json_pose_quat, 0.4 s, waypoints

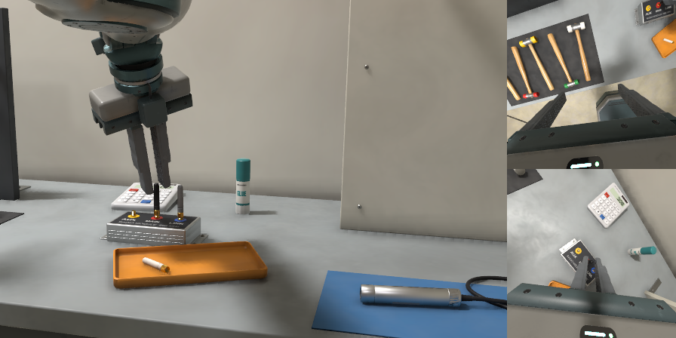R 907 -36 88, 42 10 -90, 73 -63 27, 17. L 674 260 245, 0 0 -100, 0 -100 0, 128. Camera 131 -462 280, 93 32 -19, 33 -94 2
{"right": {"position": [0.907, -0.036, 0.088], "rotation": [0.047, 0.876, 0.428, 0.218], "gripper": 0.017}, "left": {"position": [0.674, 0.260, 0.245], "rotation": [0.000, 1.000, 0.000, -0.001], "gripper": 0.128}}

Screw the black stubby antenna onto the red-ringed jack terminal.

{"right": {"position": [0.909, -0.035, 0.086], "rotation": [0.052, 0.867, 0.443, 0.221]}}
